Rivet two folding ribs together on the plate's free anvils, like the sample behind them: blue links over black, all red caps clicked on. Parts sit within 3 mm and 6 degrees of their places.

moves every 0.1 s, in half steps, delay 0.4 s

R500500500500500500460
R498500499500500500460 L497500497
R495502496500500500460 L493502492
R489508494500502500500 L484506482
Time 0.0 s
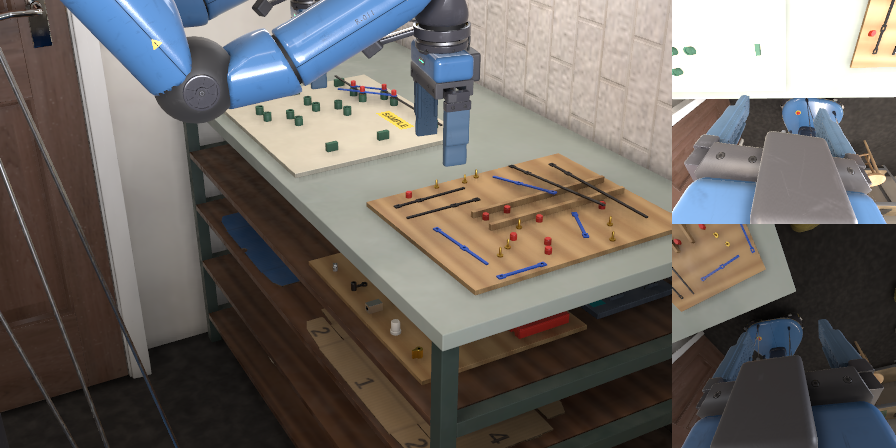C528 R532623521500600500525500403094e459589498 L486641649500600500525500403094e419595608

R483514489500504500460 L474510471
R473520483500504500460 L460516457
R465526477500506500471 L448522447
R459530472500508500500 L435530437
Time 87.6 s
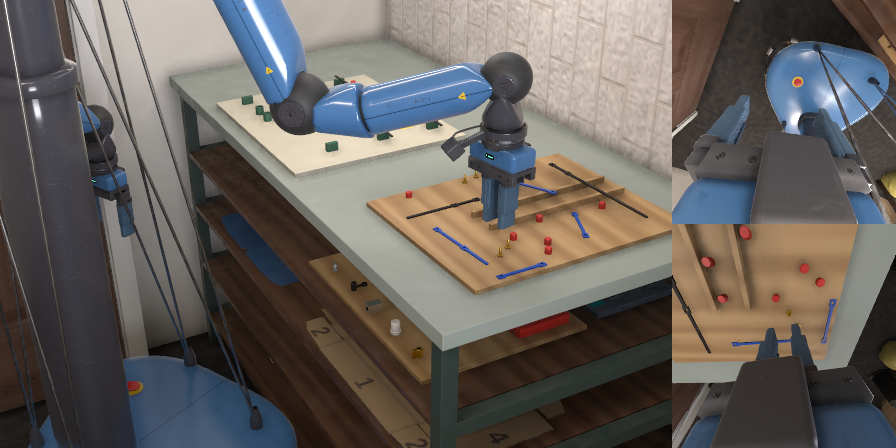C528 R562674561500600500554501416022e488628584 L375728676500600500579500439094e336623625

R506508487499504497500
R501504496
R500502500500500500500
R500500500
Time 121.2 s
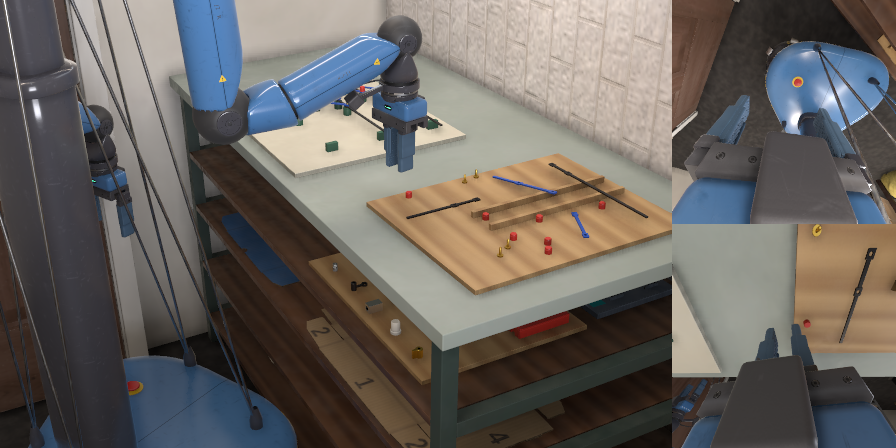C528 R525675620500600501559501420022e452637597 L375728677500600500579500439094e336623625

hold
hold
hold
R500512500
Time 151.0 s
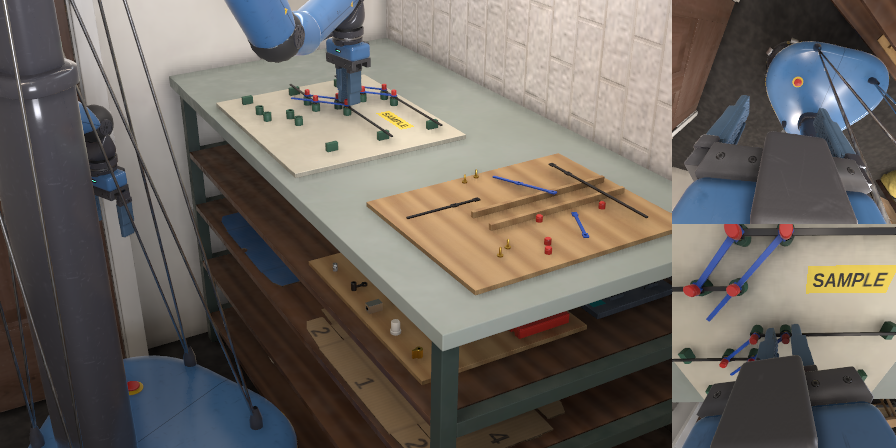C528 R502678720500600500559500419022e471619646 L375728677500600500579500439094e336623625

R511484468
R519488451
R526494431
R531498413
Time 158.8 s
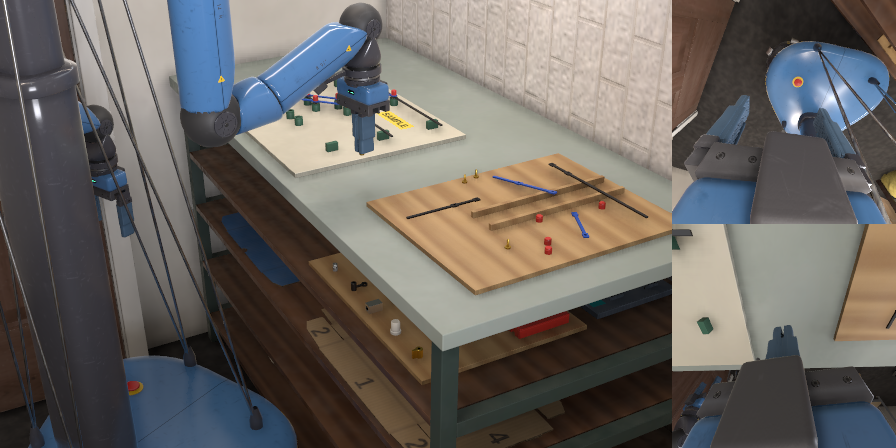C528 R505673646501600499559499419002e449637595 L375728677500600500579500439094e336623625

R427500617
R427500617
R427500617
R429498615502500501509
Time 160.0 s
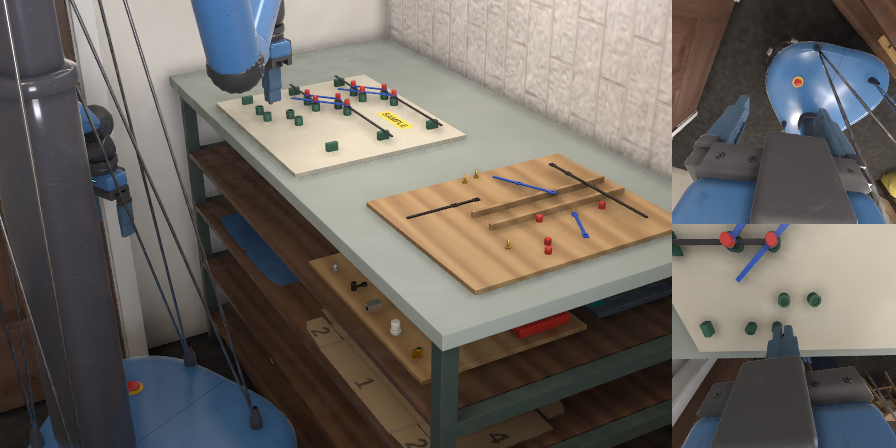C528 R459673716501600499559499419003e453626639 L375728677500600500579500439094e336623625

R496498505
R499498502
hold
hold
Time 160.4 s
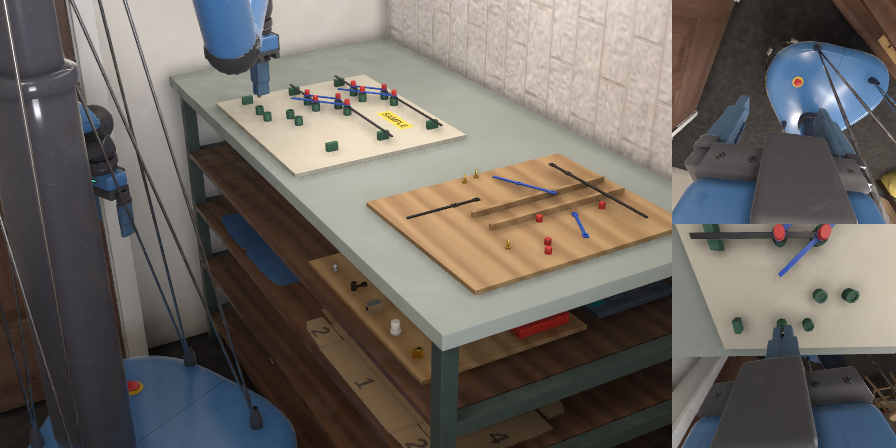C528 R454673724500600500559499419003e451623645 L375728677500600500579500439094e336623625

R500512500
R502524501
R502524501
R500520500
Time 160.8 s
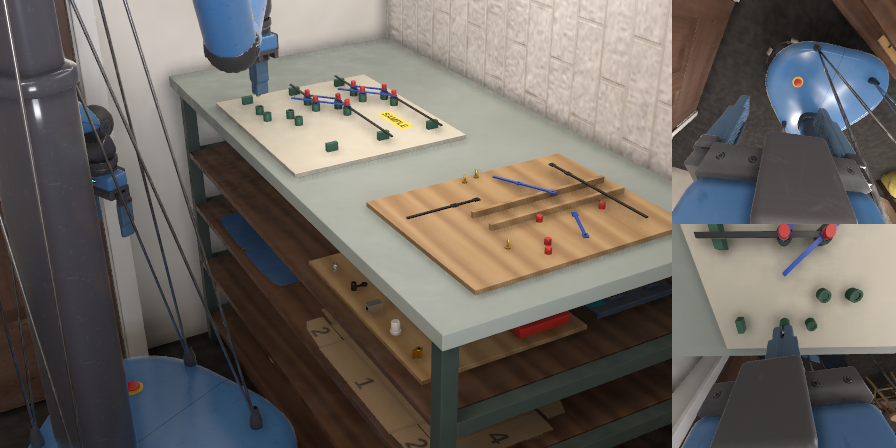C528 R454673725500600500559500419003e451623645 L375728677500600500579500439094e336623625

R500516500
R500512500
R500506500
R500504500
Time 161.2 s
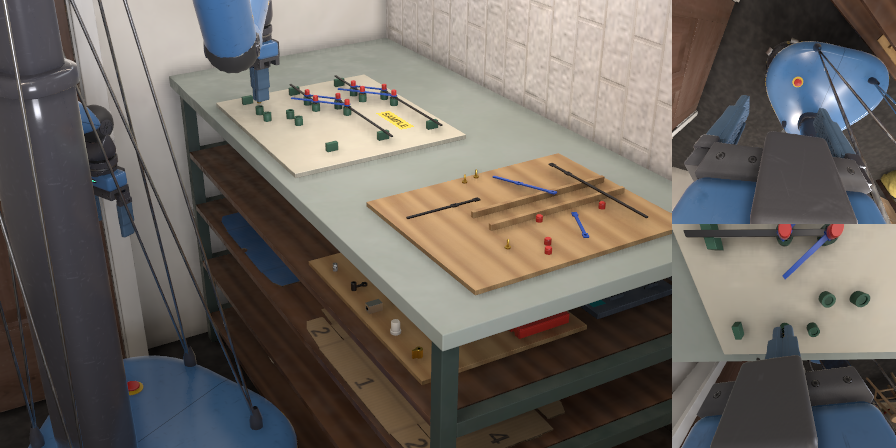C528 R454678725500600500559500419003e452623645 L375728677500600500579500439094e336623625

hold
R500502500
hold
hold
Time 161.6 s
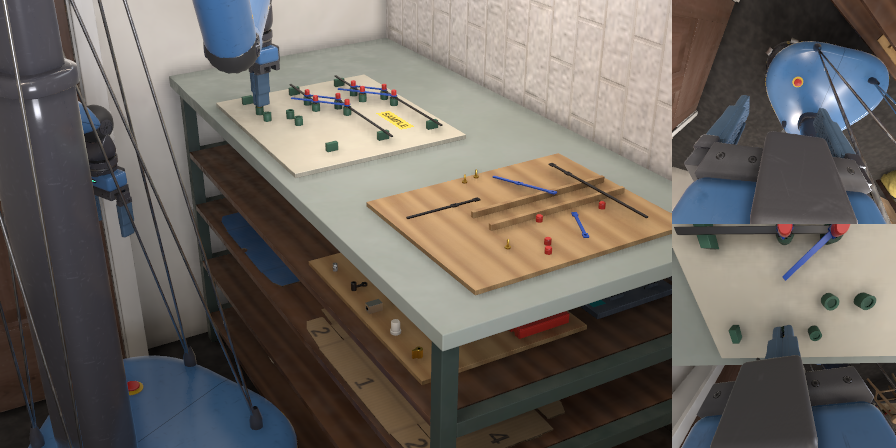C528 R454680725500600500559500419003e452623645 L375728676500600500579500439094e336623625

R500502500500500500519
hold
hold
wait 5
R500492500
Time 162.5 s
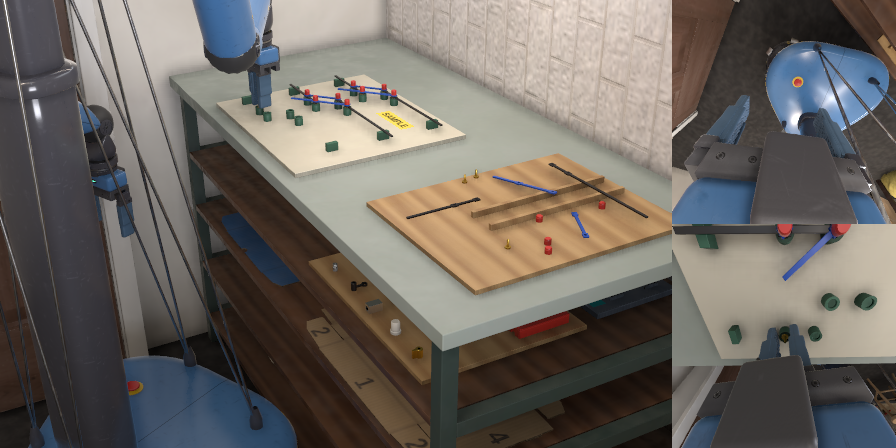C528 R454680725500600500559500419022e452623645 L375728677500600500579500439094e336623625

R501484498
R504478495
R508476488
R520478471
R532484454
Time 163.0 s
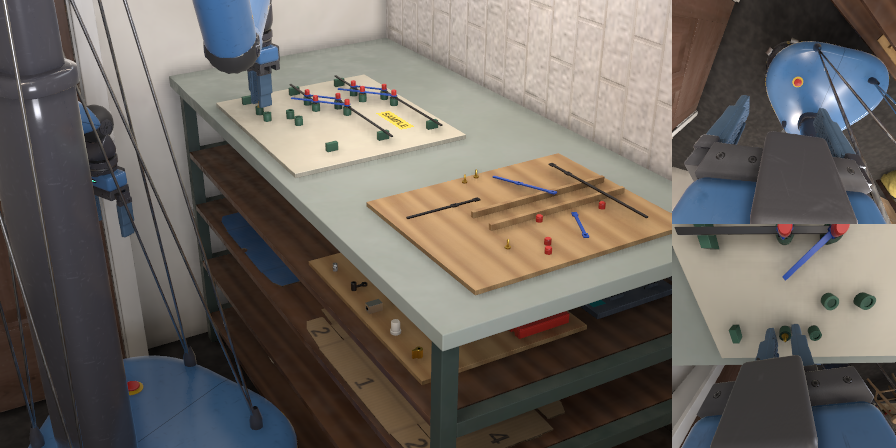C528 R454679725500600500559500419022e452623645 L375728677500600500579500439094e336623625

R545492435
R555498419
R566500406
R573500396
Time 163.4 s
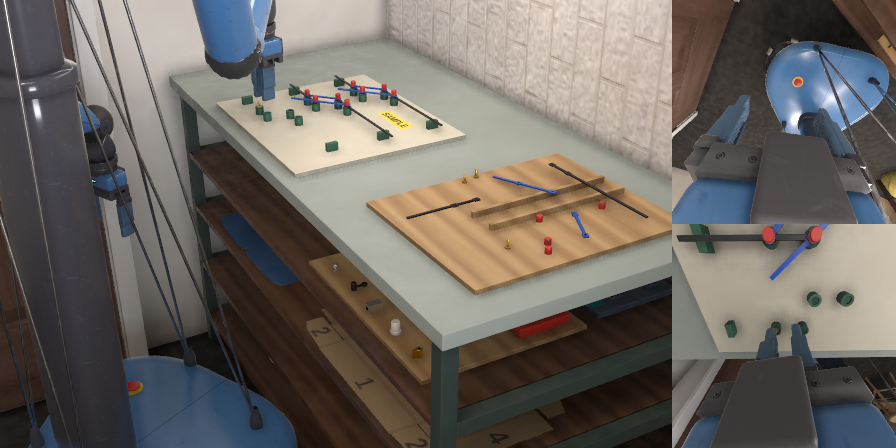C528 R459674719500600500559500419022e453626639 L375728677500600500579500439094e336623625

R574502392
R574502392
R576500393
R577500391
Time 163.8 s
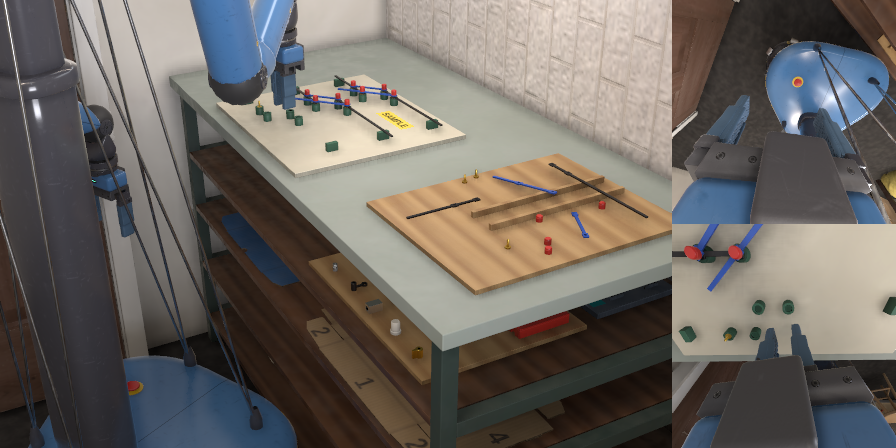C528 R473674699500600500559500419022e456633622 L375728677500600500579500439094e336623625

R577500391
R576502393
R576502393
R577500391
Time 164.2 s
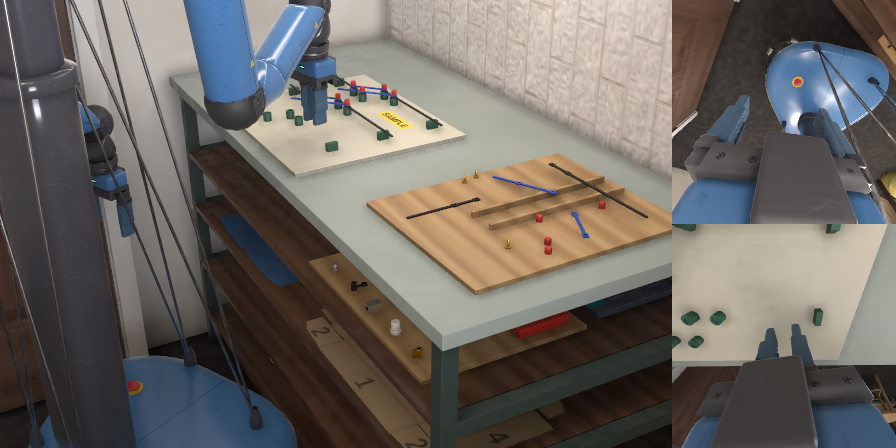C528 R489674675500600501559501419022e455636606 L375728677500600500579500439094e336623625

R577500391
R576500393
R577502391
R579502392
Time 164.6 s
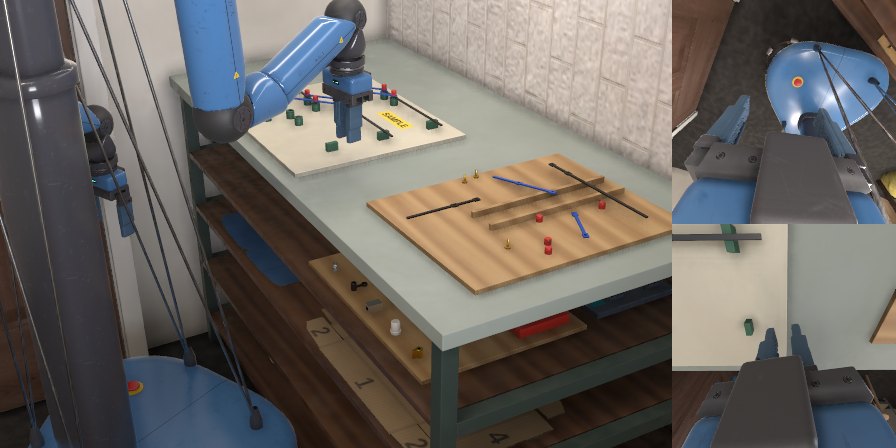C528 R506674651500600501559501419022e451637597 L375728677500600500579500439094e336623625

R579500392
R579500392
R579500392
R580500390
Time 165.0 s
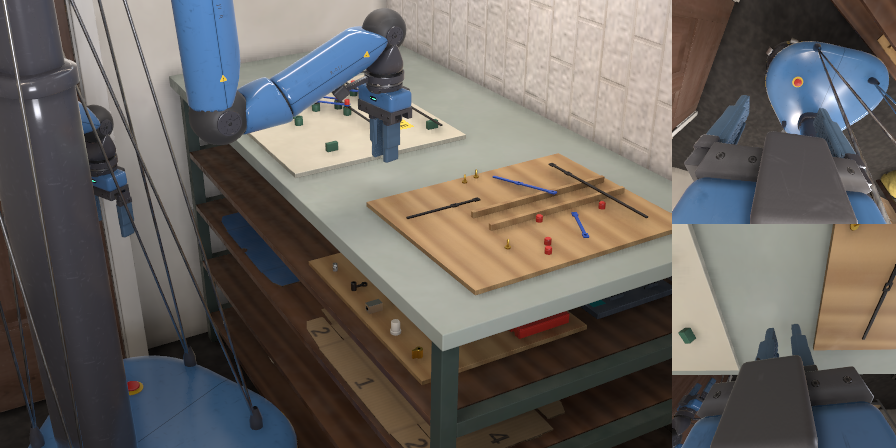C528 R522674627500600501559501419022e451637597 L375728677500600500579500439094e336623625

R580500390
R579500392
R577500397
R571500404
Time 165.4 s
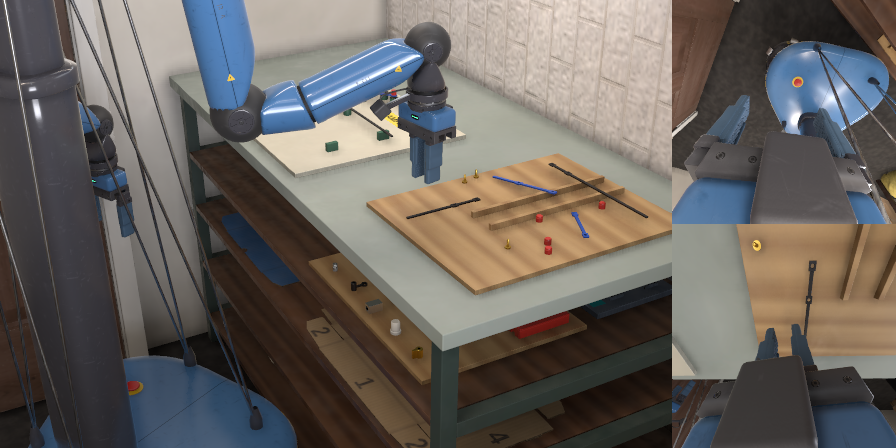C528 R539674603500600501559501419022e462636597 L375728677500600500579500439094e336623625

R560504415
R551510431
R541514446
R531514460
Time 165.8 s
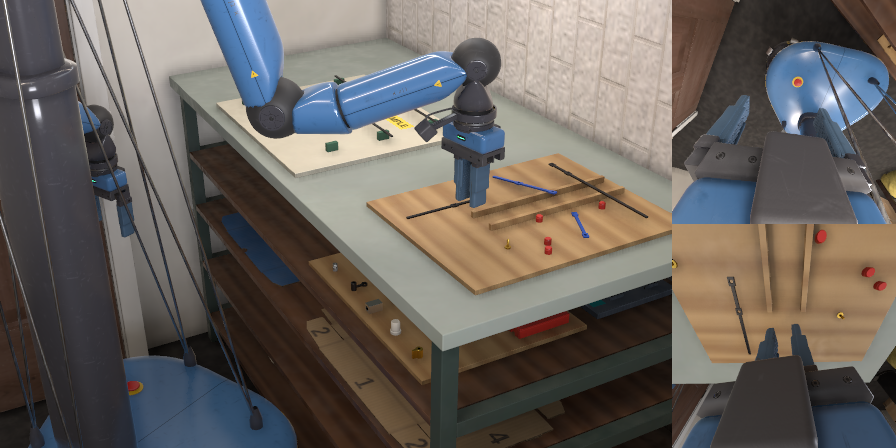C528 R554674581500600501559501419022e477633592 L375728677500600500579500439094e336623625

R518512477
R508508488
R504504495
hold
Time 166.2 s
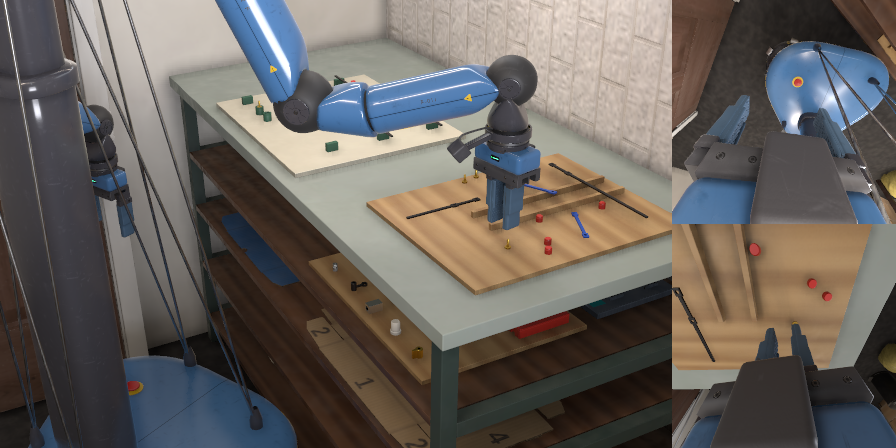C528 R563677569500600500559500419022e486629588 L375728676500600500579500439094e336623625

hold
hold
hold
R500510500500500500496
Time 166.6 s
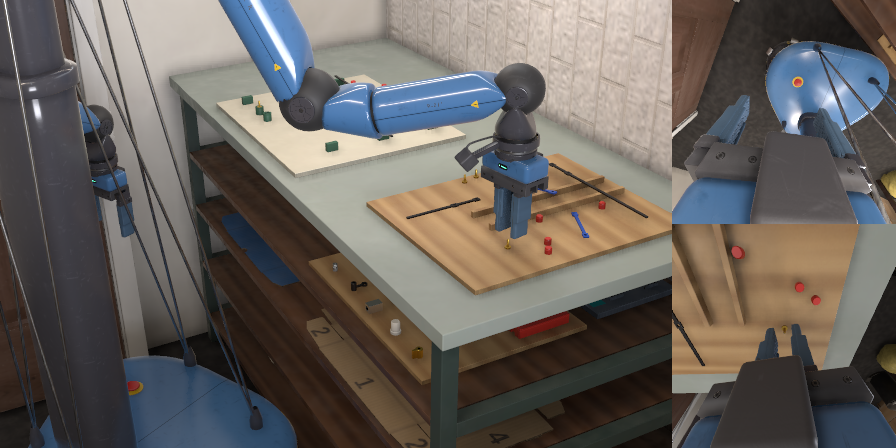C528 R564678567500600500559500419022e488628587 L375728677500600500579500439094e336623625

R499520502
R499520502
R500518500
R500512500
R500508500
hold
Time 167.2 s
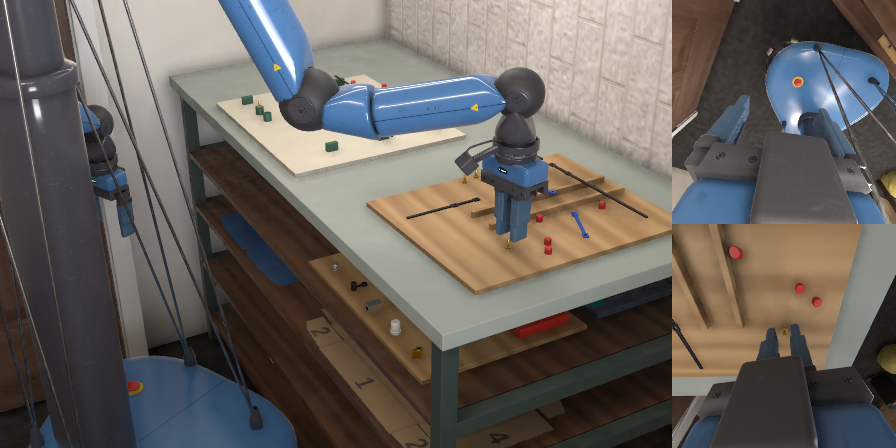C528 R564681567500600500559500419018e487628587 L375728677500600500579500439094e336623625

hold
R500498500500500500488
hold
hold
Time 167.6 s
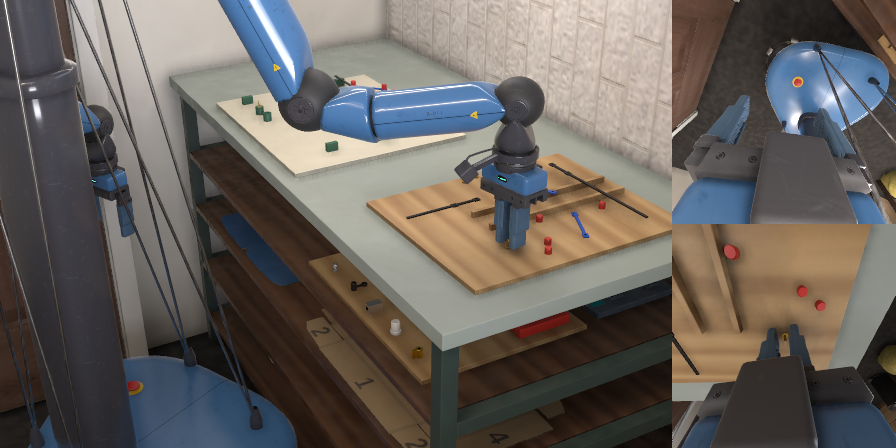C528 R564684567500600500559500419018e487628587 L375728677500600500579500439094e336623625

hold
hold
R500500500500500500497
hold
hold
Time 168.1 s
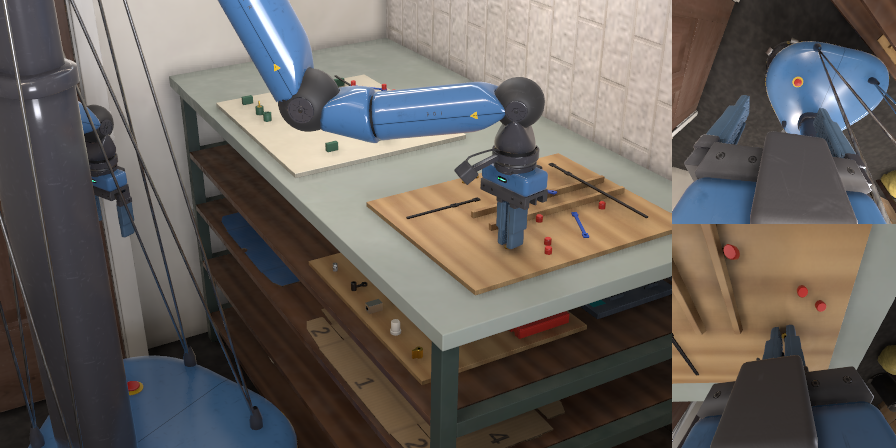C528 R565684567500600500559500419003e487628587 L375728677500600500579500439094e336623625

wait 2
R500488500
R500474500
R496466505
R491462514
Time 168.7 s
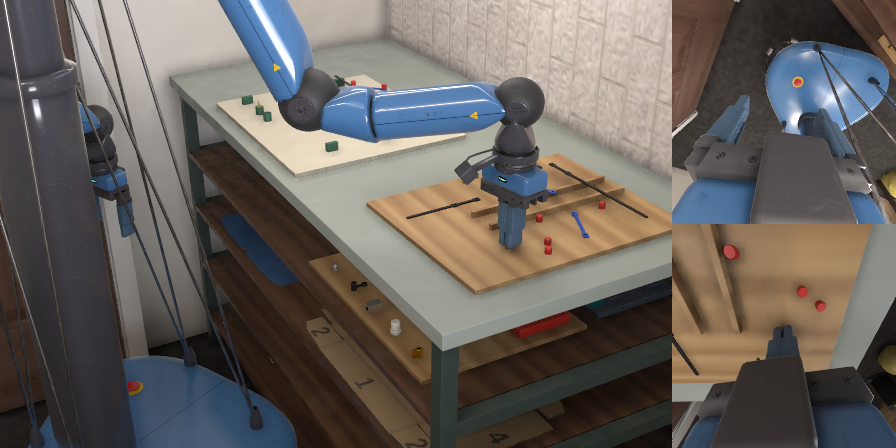C528 R565684567500600500559500419002e487628587 L375728677500600500579500439094e336623625

R480466529
R468474544
R453488564
R441496581
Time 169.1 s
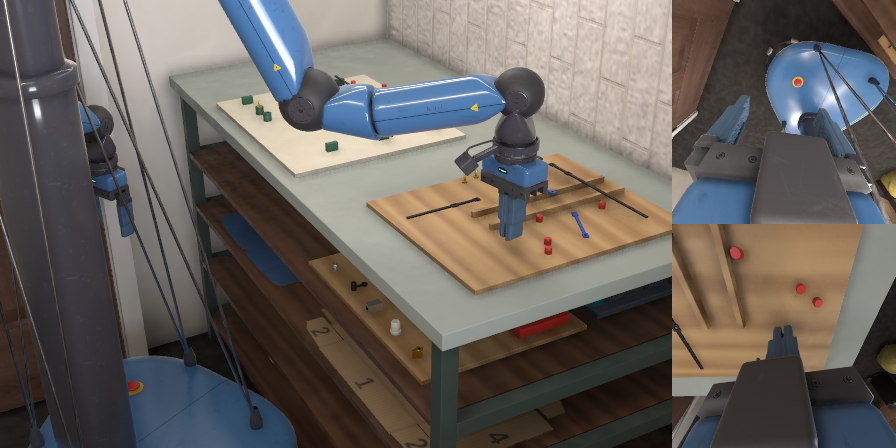C528 R564678568500600500559500419002e487629588 L375728677500600500579500439094e336623625

R431500597
R424500605
R421500608
R421500608
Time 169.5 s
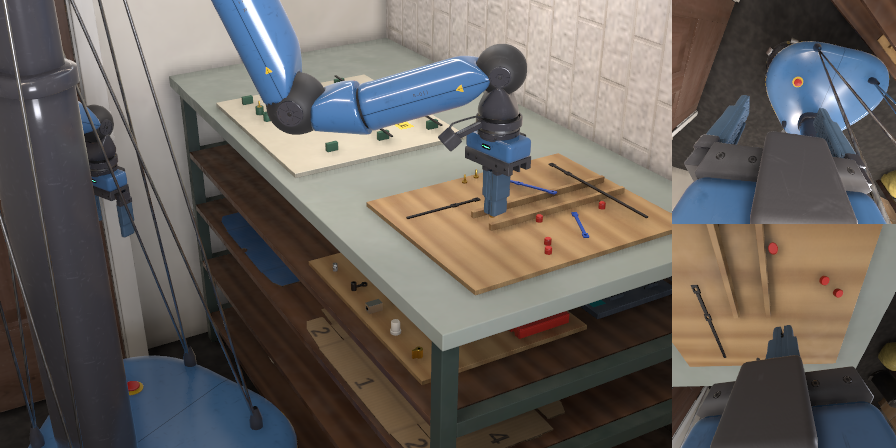C528 R556673579500600500559499419002e477633593 L375728677500600500579500439094e336623625

R423502609
R422502611
R422500611
R421500608
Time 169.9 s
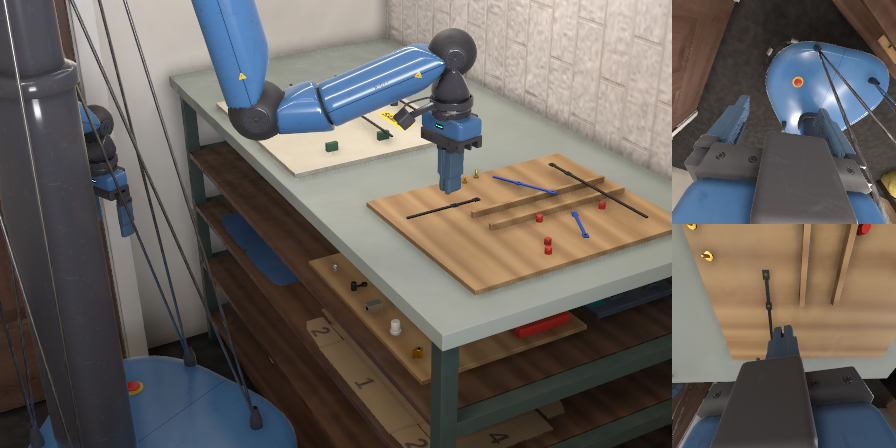C528 R539673603500600499559499419002e460636598 L375728677500600500579500439094e336623625

R421502608
R422502611
R422500611
R422500611
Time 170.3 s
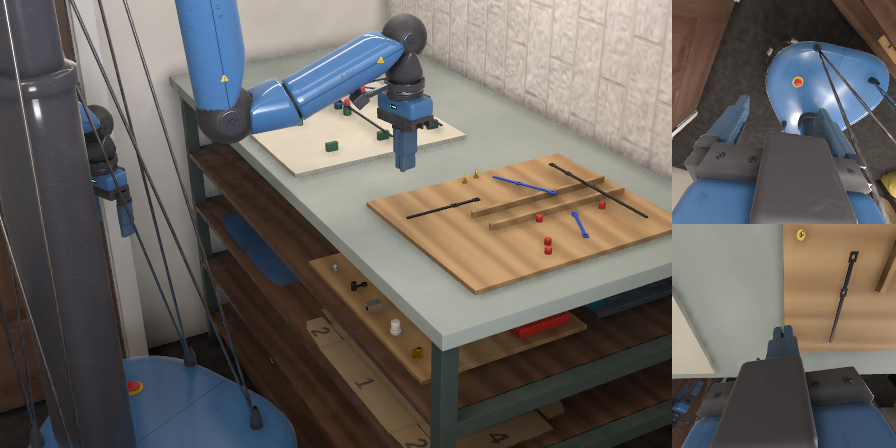C528 R522673627501600499559499419002e450637597 L375728677500600500579500439094e336623625

R422500613
R422500613
R422500613
R422500613
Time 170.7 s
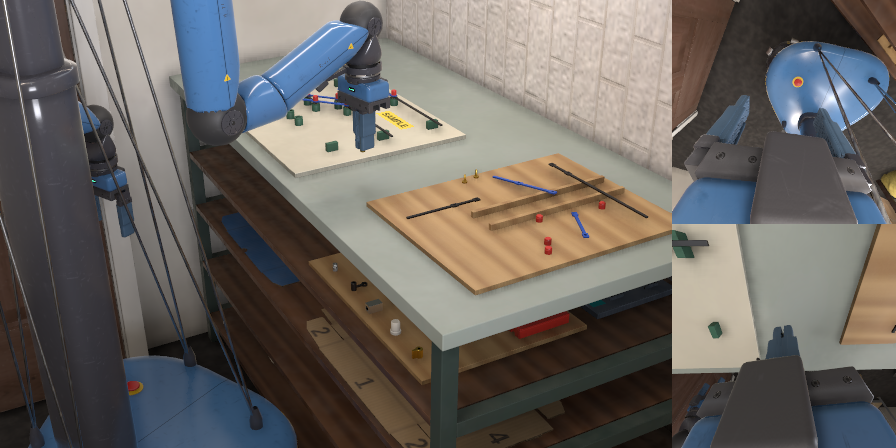C528 R505673650501600499559499419002e450637597 L375728677500600500579500439094e336623625

R422500613
R424500614
R428500607
R431498599
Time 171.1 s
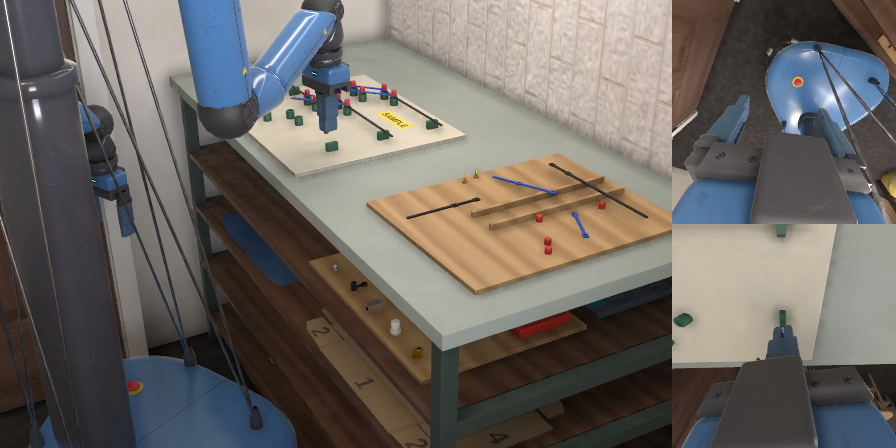C528 R487674674501600499559499419002e454636607 L375728677500600500579500439094e336623625

R440498585
R450500572
R462500557
R473498544
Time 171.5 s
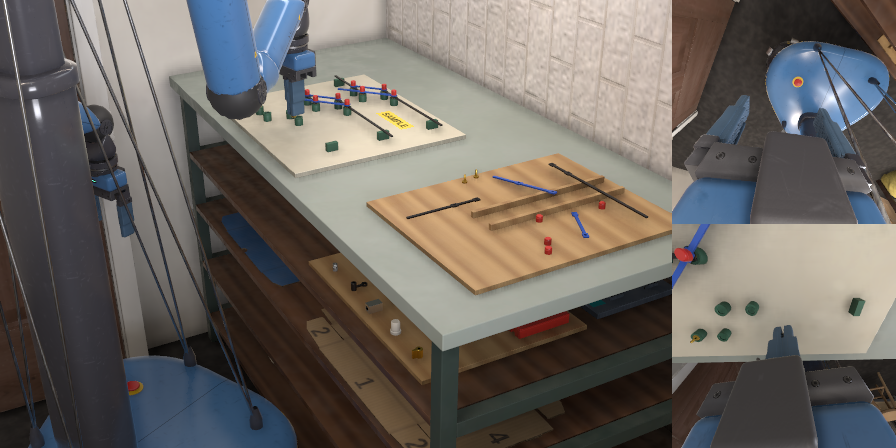C528 R471674697500600499559499419002e455633624 L375728677500600500579500439094e336623625

R485498526
R491498514
hold
hold
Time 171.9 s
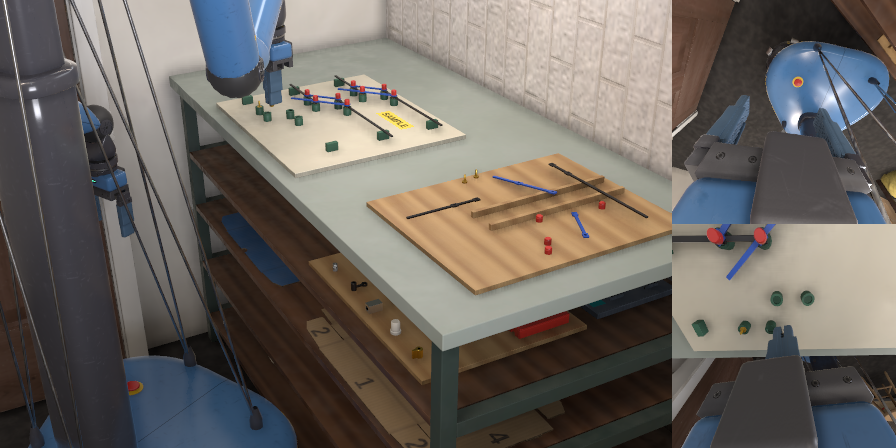C528 R461674712500600500559499419002e453629634 L375728677500600500579500439094e336623625

hold
hold
R500512500
R500522500
